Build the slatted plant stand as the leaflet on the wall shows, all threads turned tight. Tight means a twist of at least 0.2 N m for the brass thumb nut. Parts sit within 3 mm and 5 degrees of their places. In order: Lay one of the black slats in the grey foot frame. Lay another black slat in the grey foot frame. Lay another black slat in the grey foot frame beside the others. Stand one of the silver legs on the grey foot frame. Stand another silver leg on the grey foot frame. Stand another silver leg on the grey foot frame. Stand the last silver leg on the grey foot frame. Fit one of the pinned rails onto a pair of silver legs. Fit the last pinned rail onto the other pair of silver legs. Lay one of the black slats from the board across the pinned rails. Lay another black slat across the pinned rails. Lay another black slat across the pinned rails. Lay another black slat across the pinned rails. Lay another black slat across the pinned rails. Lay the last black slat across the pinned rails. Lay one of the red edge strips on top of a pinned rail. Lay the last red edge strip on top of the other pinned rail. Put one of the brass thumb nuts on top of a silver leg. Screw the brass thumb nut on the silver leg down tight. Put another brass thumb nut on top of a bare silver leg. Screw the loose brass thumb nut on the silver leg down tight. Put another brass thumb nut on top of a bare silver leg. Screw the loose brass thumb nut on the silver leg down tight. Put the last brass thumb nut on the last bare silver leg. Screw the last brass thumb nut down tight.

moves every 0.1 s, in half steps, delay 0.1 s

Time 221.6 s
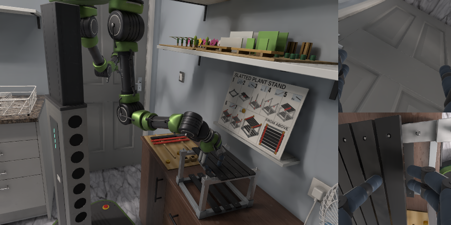C518 R551611440527596511409529469036t500473646i512526647m488526646e457578485 L381585737502588548426533442126t500575645i512426647m488426647e383554638

R492466541499488503500
R486470575499478503500
R480470601498470505500
R478474620498464505500
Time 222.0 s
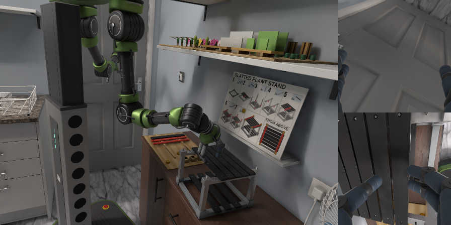C518 R549606451524596513413527459036t500473646i512526647m488526646e455578488 L381585737502588548426533442126t500575645i512426647m488426647e383554638

R477478627498462505500
R477488629498462505500
R479496628498462505500
R479508628496462506500
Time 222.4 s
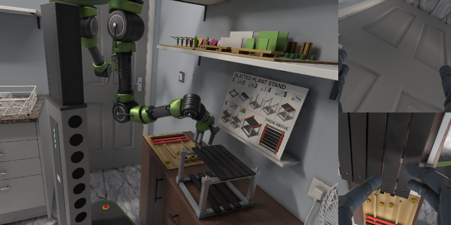C518 R546603471518597515422523442036t500473646i512526647m488526646e451578492 L381585737502588548426533442126t500575645i512426647m488426647e383554638

R481518627497462503500
R481528627497462503500
R483534626497464503500
R484540624497464503500
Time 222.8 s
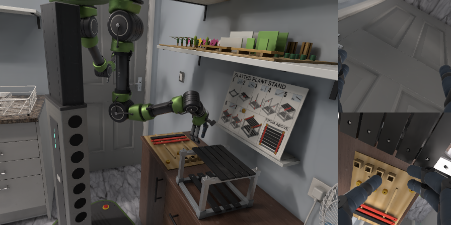C518 R543606493512598515436519425036t500473646i512526647m488526646e446578494 L381585737502588548426533442126t500575645i512426647m488426647e383554638

R484544624496464502500
R485548621496464502500
R485550621496464502500
R484552619496464502500
